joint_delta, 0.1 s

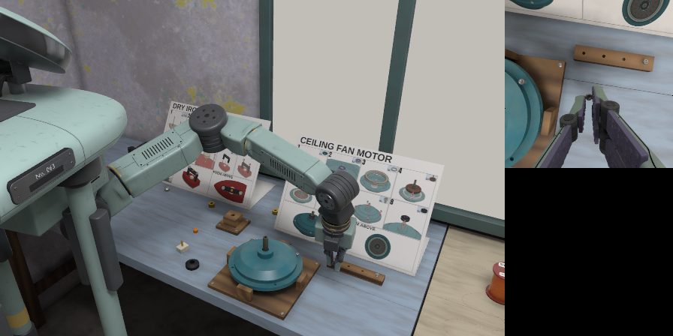R joints 34 111 102 87 83 88 -114, 428 -551 873, 28 0 -96, -7 -100 -1, 8. Torso joints 618. Base. Camera -411 -629 1569, 84 28 -47, 31 -95 -2

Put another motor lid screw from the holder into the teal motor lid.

R485500464583498550377492
